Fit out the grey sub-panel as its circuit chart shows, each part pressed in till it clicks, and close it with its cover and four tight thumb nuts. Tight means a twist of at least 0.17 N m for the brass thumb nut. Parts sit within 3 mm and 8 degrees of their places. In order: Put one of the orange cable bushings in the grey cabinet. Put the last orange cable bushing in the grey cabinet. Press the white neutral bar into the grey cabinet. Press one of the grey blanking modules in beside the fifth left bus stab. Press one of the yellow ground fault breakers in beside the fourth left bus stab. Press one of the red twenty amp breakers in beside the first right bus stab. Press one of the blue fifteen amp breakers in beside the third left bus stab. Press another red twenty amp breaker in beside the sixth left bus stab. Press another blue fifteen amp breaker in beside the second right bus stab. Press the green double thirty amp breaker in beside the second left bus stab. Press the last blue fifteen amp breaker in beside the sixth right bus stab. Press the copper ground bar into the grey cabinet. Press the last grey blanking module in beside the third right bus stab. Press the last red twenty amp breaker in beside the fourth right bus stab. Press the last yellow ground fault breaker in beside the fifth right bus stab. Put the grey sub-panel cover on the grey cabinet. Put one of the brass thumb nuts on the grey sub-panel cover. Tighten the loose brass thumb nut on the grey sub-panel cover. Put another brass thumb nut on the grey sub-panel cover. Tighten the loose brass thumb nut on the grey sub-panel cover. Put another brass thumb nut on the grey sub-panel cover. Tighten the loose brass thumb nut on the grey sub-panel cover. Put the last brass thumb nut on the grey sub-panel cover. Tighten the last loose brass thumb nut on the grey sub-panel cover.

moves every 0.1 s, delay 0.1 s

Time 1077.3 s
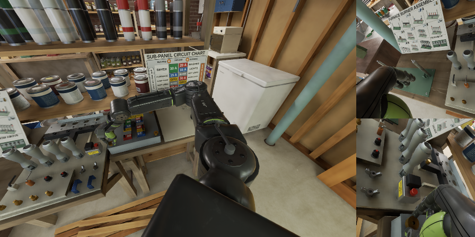C540 R426612339500600500401500516008t516531624i515563626m507545563r490543556l478542551e525556357 L370552265501600500588499452096t515512623i521394624m504394625r487393622l472396602e399537184 E439540

hold
R501500500500505500500t502523492i505473489
R501500500500512499500i505472488
R501500499500518499500t502524491i505472488
R501500500500522499500e488499499
R502500500500523500500
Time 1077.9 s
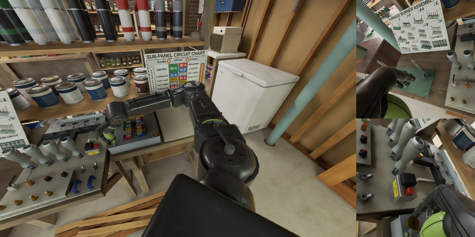C540 R426612339500600500407500536009t516530624i515563626m507545563r490543556l478542551e522556357 L370552265501600500588499452096t515512623i521394624m504394625r487393622l472396602e398537184 E439540

R502500499500523500500
R502500499500520499500
R501500499500514499500
R502500499500508499500
hold
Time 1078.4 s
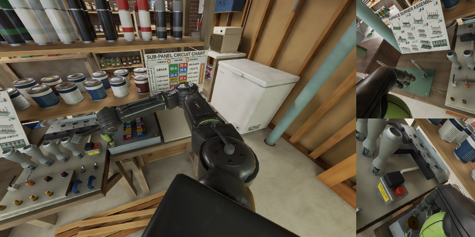C540 R426613339499600500424500565009t516530624i516563626m507545563r490543556l478542551e516557357 L370552265501600500588499452096t515512623i521394624m504394625r487393622l472396602e399537184 E439540

hold
R501500500500505500500
R501499499500512500500
R501499499500518499500e482500496
R501500499499522499500
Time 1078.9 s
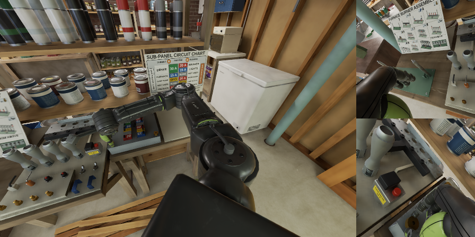C540 R426613339499600500434499575009t515530624i516563626m507545563r490543556l478542551e513557356 L370552265501600500588499452096t515512623i521394624m504394625r487393622l472396602e398537184 E439540

R501500499500525499500
R502500499500525499500t504526490e477502493
R502500499500520499500
R502500499500515499500
R502500499500508500500
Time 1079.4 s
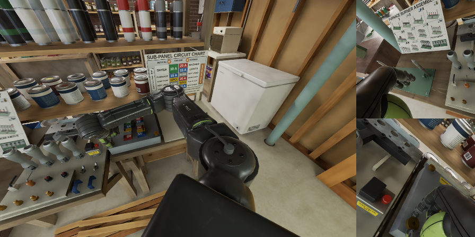C540 R426613339500600500469500595009t513530624i516562626m507545563r490543556l478542551e503558353 L370552265501600500588499452096t515512623i521394624m504394625r487393622l472396602e399537184 E439540

hold
Rt508526491
hold
R502500499499501499500
R501500499499503499500t508525491i504474489
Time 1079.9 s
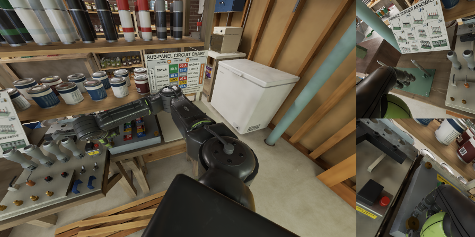C540 R426613339499600500474499597009t513530624i516562626m507545563r490543556l478542551e501559352 L370552265501600500588499452096t515512623i521394624m504394625r487393622l472396602e399537184 E439540

R501500498500506499500
R501500498500508499500t508525491i504475490
R501500498500507500500
R501500498500504501500
R500500500500502500500t508524491i491477488
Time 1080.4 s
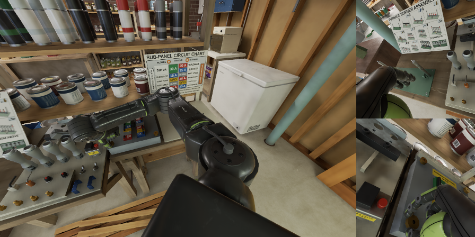C540 R426613339500600500485500599002t514533623i530555624m507545563r490543556l478542551e497559351 L370552265501600500588499452096t515512623i521394624m504394625r487393622l472396602e398537184 E439540

Rt504518493i490487494
Rt504516494
R504499500500500500500i499485494 B500500500
Rt498508498
Ri502488495
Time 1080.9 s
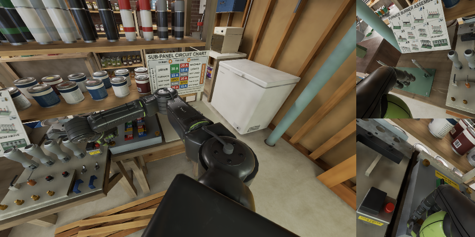C540 R424613338498600500486499599000t519544620i517551623m507545563r490543556l478542551e498560350 L371553264501600500587499452096t515512623i521394624m504394625r487393622l472396602e400537183 E439540

Rt499508498
R507498499t498509497i502487494
Ri501484493
Rt497509496i501483492
hold
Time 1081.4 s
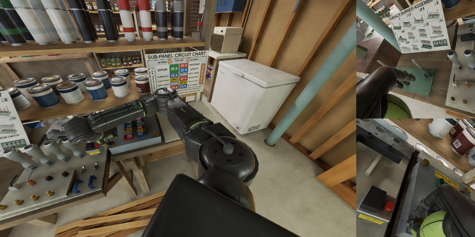C540 R424613338498600500486499599000t519545621i518552624m507545563r490543556l478542551e497560350 L370552264501600500588499452096t515512623i521394624m504394625r487393622l472396602e399537183 E439540

Rt498508497
Rt497500500i500493497m500499503r500499502l501499503
Rt496488502i498508500m499498507r500499505
Rt496482503i497516501m499500508r500498509l500499505
Rt497484502i497518501m500500506r500498507l500499504
Ri497519502m500500502
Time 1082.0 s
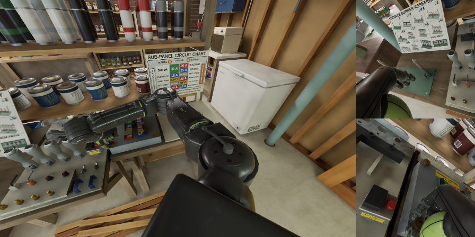C540 R424613337498600500485500599004t515531624i518556623m506544571r490541563l478540555e497560350 L370552264501600500588499452096t515512623i521394624m504394625r487393622l472396602e399537184 E439540

Ri496519502m500500503r500500502l500500502
Ri496520502r500500501l500500502
Ri495518502m500500502
Ri498502500
Ri499497500l501500501
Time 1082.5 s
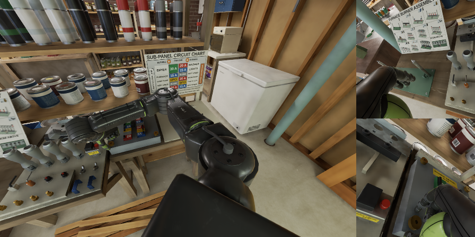C540 R425613338499600500486500599021t515525624i513578626m506544574r490541566l478540558e496560350 L370552265501600500587499452096t515512623i521394624m504394625r487393622l472396602e398537183 E439540

Ri500494500
Ri500494500l500499501
Ri501494500l500499501
Ri501494500
Ri501495500
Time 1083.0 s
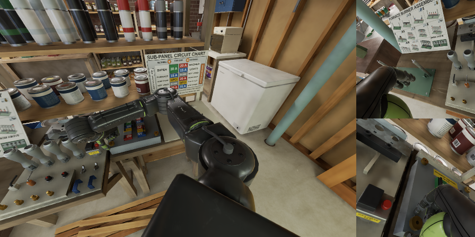C540 R425613338499600500486500599018t515525624i514572626m506543574r490540566l478539560e496560350 L370552265501600500588499452096t515512623i521394624m504394625r487393622l472396602e398537184 E439540

R502499500500497500500i500496499
R504499502500488499500
R505499504500478499500i500498500
R504499502500468500500
R502499501500461501500i500501500e537495512
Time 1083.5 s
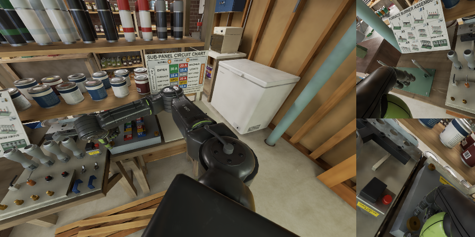C540 R426613339501600500456500590016t515525624i515567625m506543574r490540566l479539560e505559354 L370552265501600500588499452096t515512623i521394624m504394625r487393622l472396602e399537184 E439540

R501499500500458501500
R500499499500457501500
R500498499499456501500i500501500
R500498499499459501500e523495503
R500498499500467501500
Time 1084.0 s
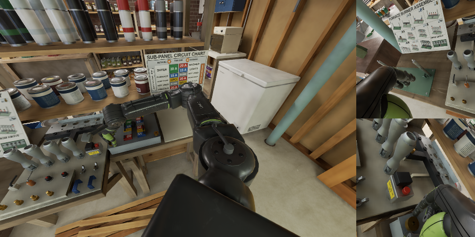C540 R426613339501600500407501538016t515525624i515568625m506544574r490540566l479539560e520558357 L370552265501600500588499452096t515512623i521394624m504394625r487393622l472396602e398537184 E439540

R500498499500477501500
R500498499500488501500
hold
R501499499
hold
